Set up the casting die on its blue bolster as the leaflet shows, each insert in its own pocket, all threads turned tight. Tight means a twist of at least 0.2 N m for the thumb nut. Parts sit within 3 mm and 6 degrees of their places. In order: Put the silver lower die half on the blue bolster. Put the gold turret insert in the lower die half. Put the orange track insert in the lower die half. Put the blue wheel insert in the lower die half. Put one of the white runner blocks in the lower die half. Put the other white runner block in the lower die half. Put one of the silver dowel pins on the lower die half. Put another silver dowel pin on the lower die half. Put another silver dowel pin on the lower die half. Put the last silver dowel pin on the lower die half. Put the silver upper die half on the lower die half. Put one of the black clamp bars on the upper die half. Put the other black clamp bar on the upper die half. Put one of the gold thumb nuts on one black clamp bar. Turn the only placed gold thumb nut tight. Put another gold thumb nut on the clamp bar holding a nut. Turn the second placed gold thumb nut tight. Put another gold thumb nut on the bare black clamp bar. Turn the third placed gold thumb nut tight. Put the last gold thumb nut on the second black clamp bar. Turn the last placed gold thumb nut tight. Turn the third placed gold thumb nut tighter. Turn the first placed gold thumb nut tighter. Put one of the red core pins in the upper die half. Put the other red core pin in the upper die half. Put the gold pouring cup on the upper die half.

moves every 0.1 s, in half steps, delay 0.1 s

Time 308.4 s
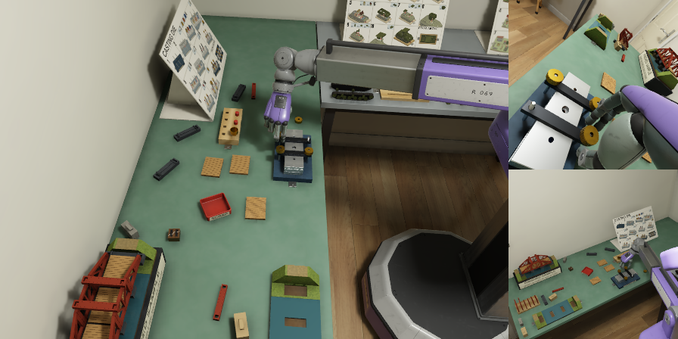C549 R524720488499600501490501401030t515525622i524570622m506571623r492531578l482532570e549666504

R500496497499376498500
R503496498499398498500
R502496496499442496500
hold
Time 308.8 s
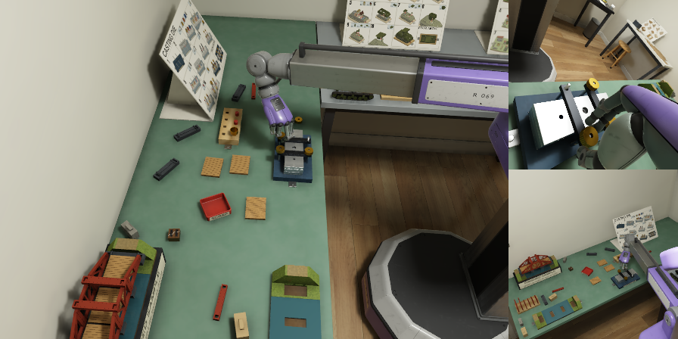C549 R524720487499600500559500420030t515525622i524570622m506571623r492531578l482532570e530666500

hold
R501498502500500500500
hold
R503498500t500502500i500502500m500499500
R503498500500504500500t500505500i500498500m500496500
R503498500501508502500t500505500i500494500
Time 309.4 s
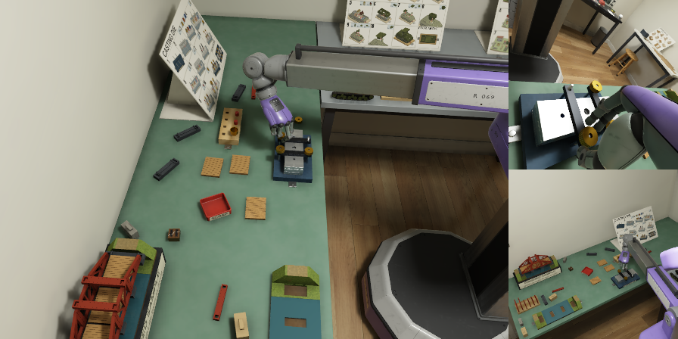C549 R524720487501600500563500422030t515525622i524570622m506570623r492531578l482532570e527666498

R503498500500510503500t500505500i500492500m500496500
R503498500498510501500t500500499i500498500m500496500
R503498500500510500500t500499499i500497500m500496500
R503498500500514500500t500505499i500501500m500499500
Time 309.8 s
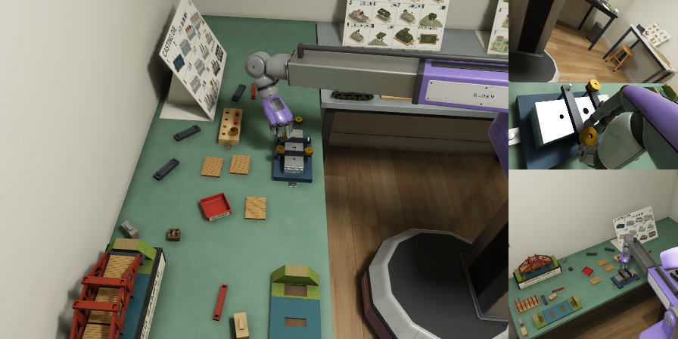C549 R524720487500600500558500418021t515528622i524564623m506566623r492531578l482532570e529666499

R501498502500548500500t501511498i499497500m500498499r500499496l501500498
R501498504500588500500t501514496i499497499m500496498l502499496
R502498503500614500500i499495499m500494497r500499496
R504498502500620503500t502512496i499493498m500492497r500499496l502499496
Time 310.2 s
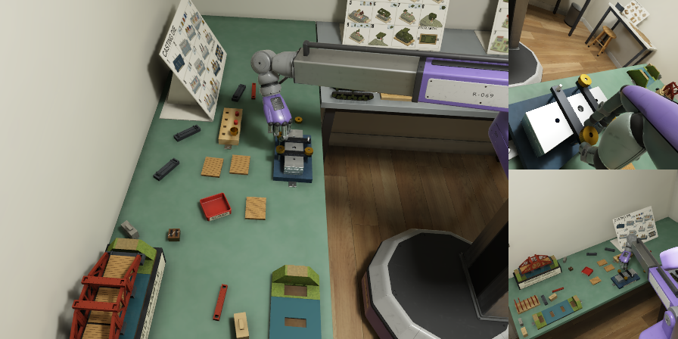C549 R524720487500600500530500405019t514532622i523565623m506566623r492531576l482532568e535666503

R503498500500622503500t503514495i499492498m500491496r500499496l501499496
R503498500500622503500t503516494i499491497m499490496r500499496l501499496
R503496500500622503500t503518493i498490497m499490496r500499496l501499496
R503496500500622503500r500499496l501500497
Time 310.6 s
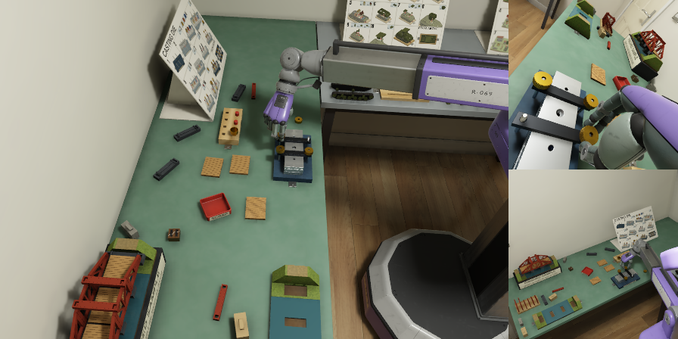C549 R524720487501600500452501412017t515532621i524564622m506565622r492530572l483530563e557666503

R502496499501622502500r500499496
R502498499501622502500m500492497r500499496l500501498
R502496499501618502500
R502496499502612503500r500500496l500501498
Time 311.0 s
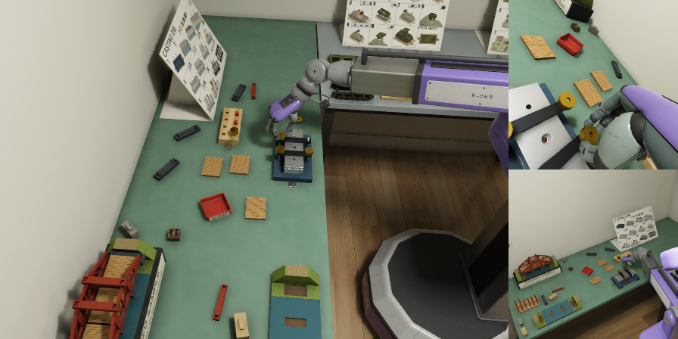C549 R525720487501600500406501465017t515532621i524564622m506564622r492529568l484530560e573665489

R500496500502606503500
R500496500504604502500
R500496500503606500500r499500497
R500496500503614500500
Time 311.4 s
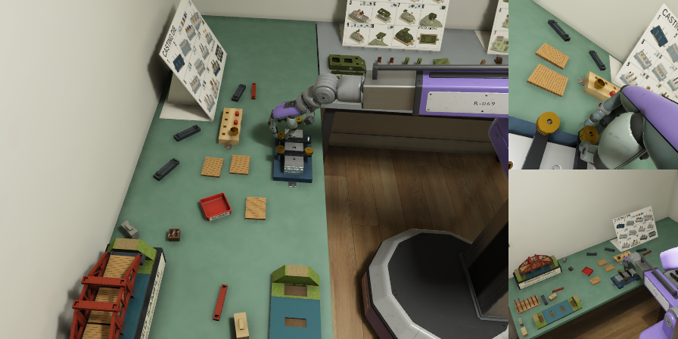C549 R525721487500600499411501546017t515532621i524565622m505564622r492528565l483531557e575665472

R498496501503620500500
R498496501503624500500
R498496501502624499500
R500496503502624499500
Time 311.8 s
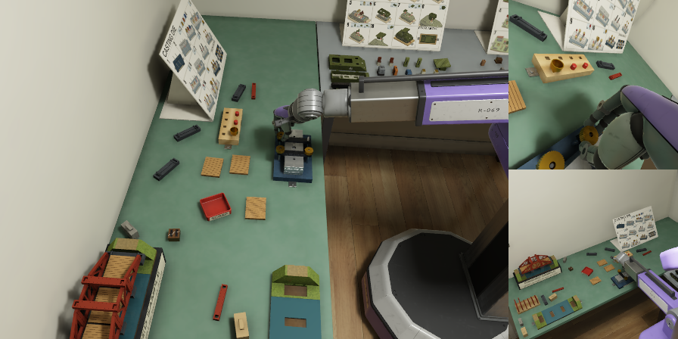C549 R525721487500600499460501592017t515532621i523564622m505564622r492528564l483531557e561665459

R500496503500622497500
R500496503500622497500
R501496504500622497500
R502496506500622497500
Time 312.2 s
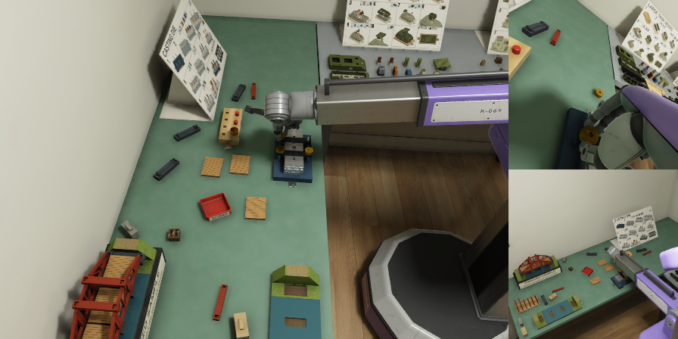C549 R524721487498600499541501591017t515532621i523564622m505564622r492528564l483531557e539666458

R504496505499604496500
R504496505499562496500
R505496504499524498500
hold
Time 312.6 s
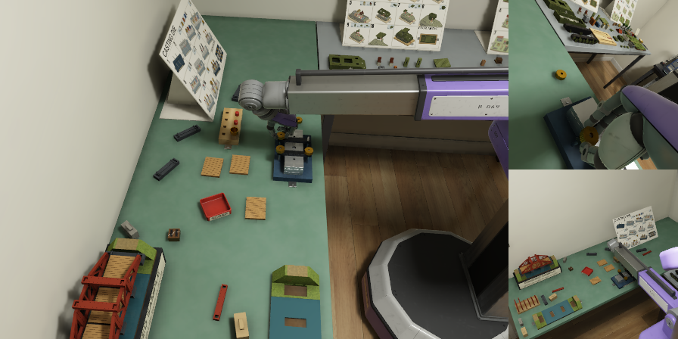C549 R524721487500600500593500537017t514532621i523564622m505563622r492528564l483531557e525666469

hold
R504496502499496498500t503517494i499493498m500495498
R504496502500492500500t501507498i500497499m500498499r500500499
R504496502500490500500t500499500i500501500m500501500r500500501l499500500
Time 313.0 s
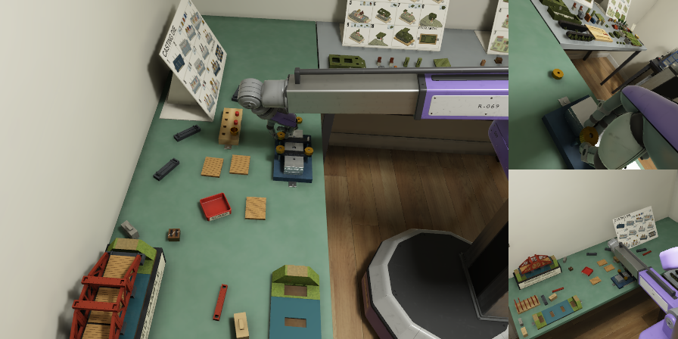C549 R524721487500600500593500536017t514531621i523563622m505563622r492528564l483531557e525666469

R502496503500482500500r499500500l499500500
R501498502500448500500i500501500m500501500r500500499l501500500
R500498500500408500500t500500499i500502500m500501500r500500499l501500500
R500498497502384499500t500499499i500503500m500502500
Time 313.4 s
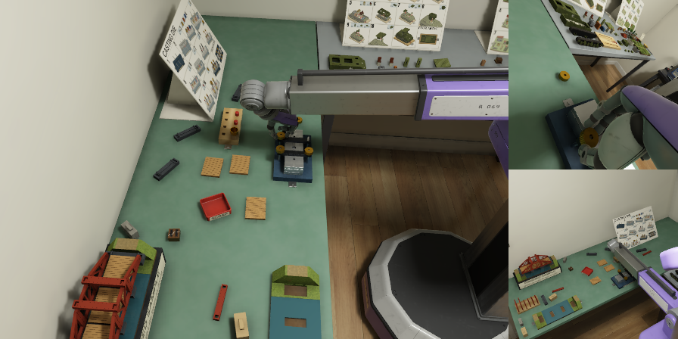C549 R524720488499600499586501551021t514528622i523564622m505565622r491528564l482531556e527666466

R502498499503378500500t499498499m500503500
R503498498501376502500i500501500m500502500
R504496499501376502500t500498500m500502500r500500503l500500502
R504496499501376502500t501498501i500501501r500500505l501499506
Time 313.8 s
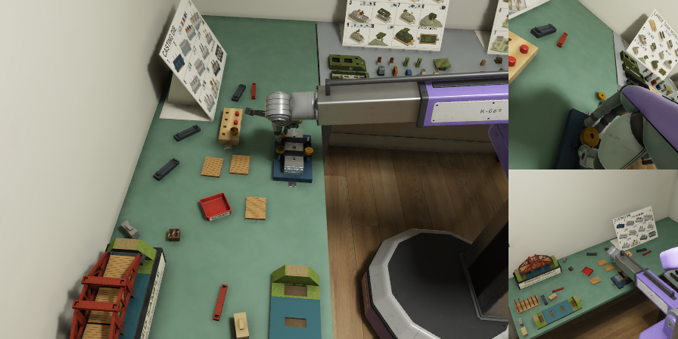C549 R524721487501600499524501597025t514527621i523567622m505567622r492528564l483531556e545666457

R504496502501376502500i500502501m501502501r500502509l500500506
R504498502500378503500i500503501m501502501r500501506l500501510
R504498502500378503500i500502500
R504496502499384506500r499502505l500502507
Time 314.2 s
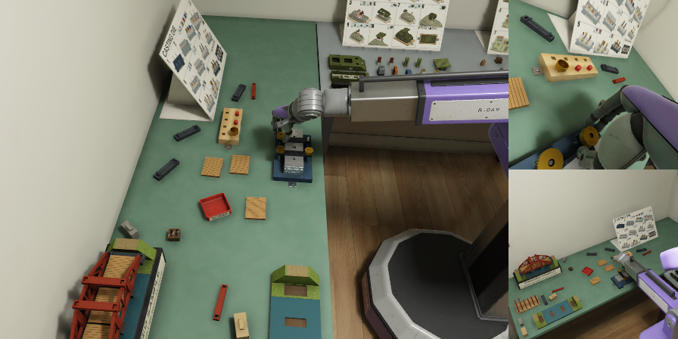C549 R524721487502600500445501583029t515525622i524569623m506569623r492529572l483531563e566665462

R502494503499388506500r499501503
R501496504498392504500r500501503
R501496504500394503500r500501501l500500502
R500496503498390501500
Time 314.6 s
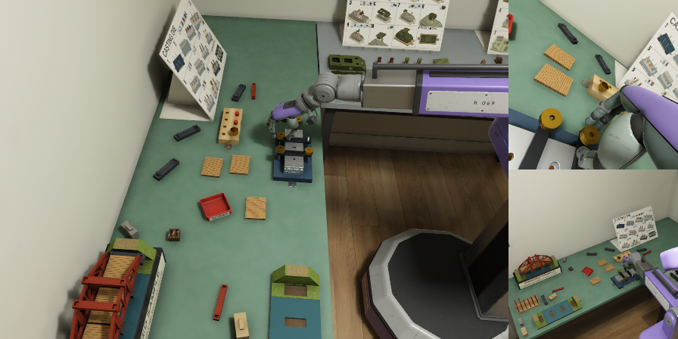C549 R525721487501600500402501522030t515525622i524570623m506570623r491531577l482532569e576665477

R500496503497384502500l500500501
R500496503497380502500
R500496503497376502500
R498498501497378500500
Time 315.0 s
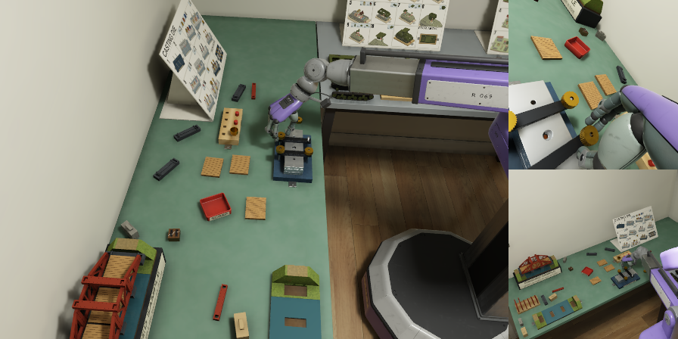C549 R525721487500600501414501449030t515525622i524570623m506570623r491532578l482532570e569665494

R498498501497378500500
R500498503499376498500
R500496503499376498500
R500496500498376497500
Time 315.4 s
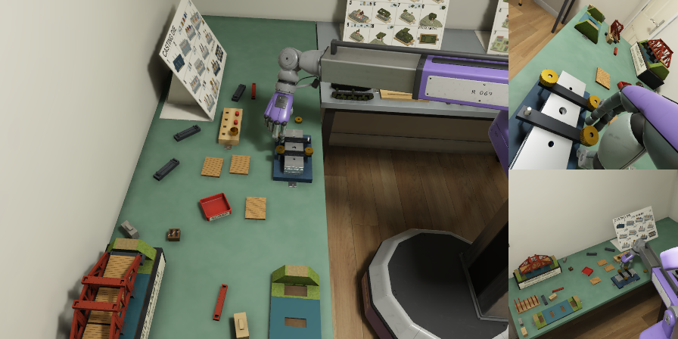C549 R525721487499600501480501402030t515525622i524570623m506570623r491532578l482532570e550666504

R500496497499376496500
R500496497500400497500
R500496497499440498500
hold
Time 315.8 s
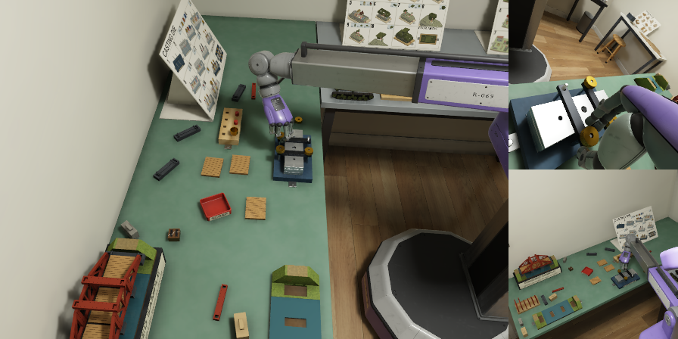C549 R524720487499600500555501417030t515525622i524570623m506570623r491532578l482532570e530666500

hold
hold
R502498499502504499500t500503500i500498500m500497500
R502498499502508499500t500505500i500496500m500495500
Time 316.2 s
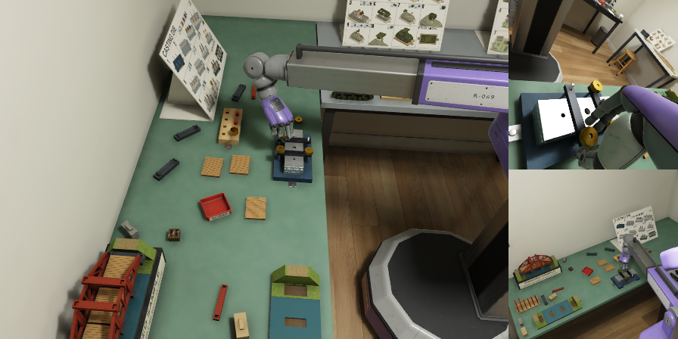C549 R524720487500600499563500422030t515525622i524570623m506570623r491532578l482532570e528666498

R502498499502510499500m500495500
R503498500500510500500t500504500i500496500m500495500
R503498500500510500500t500499500i500496500
R503498500500518500500t501503499i500499500m500498499
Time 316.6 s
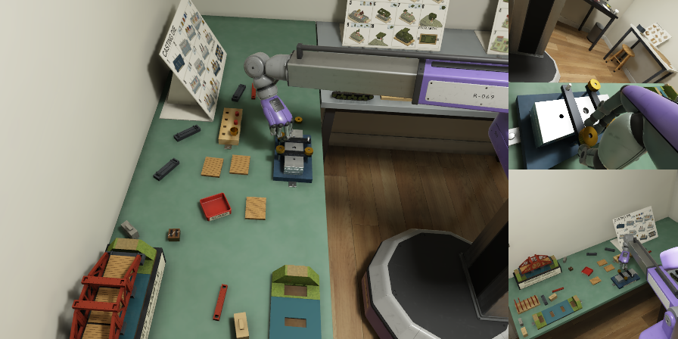C549 R524720487500600500558500419022t515528622i524566623m506565623r491532578l482532570e528666499

R501498502500552500500t502511497i499497499m500495498r500499497l501500498
R501498504501590502500t503519493i499493498m499491496r500499496l502499496
R502498503501614502500t502520493i499491498m499489496r500499496
R504498502500622503500i499490497m499488495r500499496l502500496
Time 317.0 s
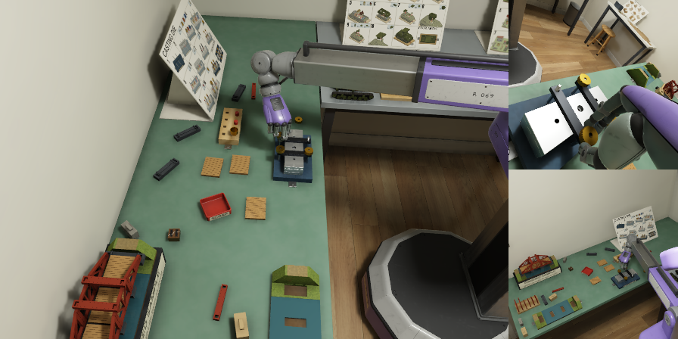C549 R524720487501600501529501404018t515531621i523564623m506564623r492531576l482532568e535666503

R504498502500624503500r500499496l502500496
R503498500500624503500i498490497r500499496
R503496500500622503500r500499496l501499496
R503496500501622502500
